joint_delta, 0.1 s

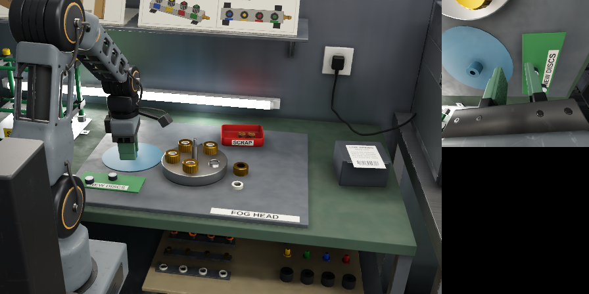R joints 5 10 122 -2 44 -101, 432 -38 81, 5 -3 -100, -99 -13 -5, 31. Torso joints 454. Base. Camera -670 -404 698, 88 11 -47, 14 -99 3

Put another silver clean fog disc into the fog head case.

R462493556514474529500 B500500500
